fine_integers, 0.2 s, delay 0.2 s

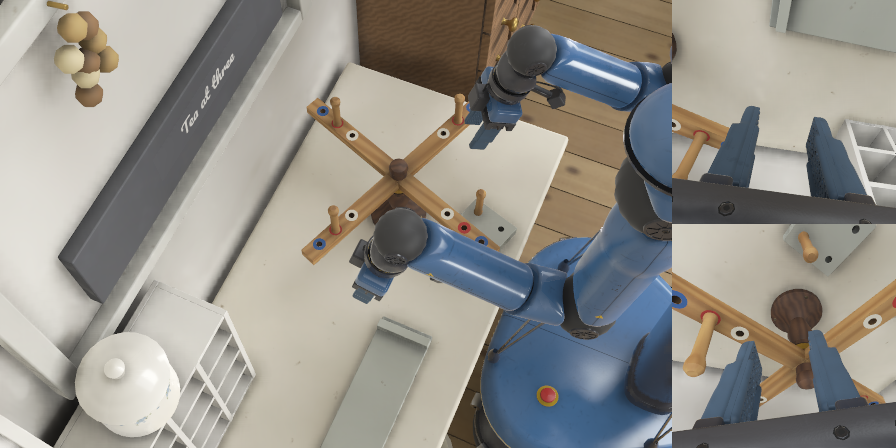R 373 -38 909, 26 15 -95, -50 86 0, 40. L 430 294 898, 25 0 -97, 0 100 0, 40. Base. Camera 157 808 2239, 24 -39 -89, -90 -42 -6
37311,-3844,90906,-7412,27454,1078,4044,43043,29426,89759,42,28910,9,4044,0,0,0

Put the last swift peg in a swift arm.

34264,-522,82698,-8322,27233,1279,4044,43066,29404,89761,44,28907,8,4044,1,8,-2
